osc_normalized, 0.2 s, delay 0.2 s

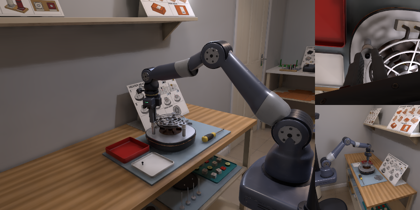R 654 82 151, 1 1 -100, 35 -94 0, 16. Base. Camera -108 803 571, 67 -67 -31, -72 -69 -5

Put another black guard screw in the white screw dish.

[0.000, 0.000, 0.000, 0.012, 0.003, -0.505, 1.00, 0.000, 0.000, 0.000]
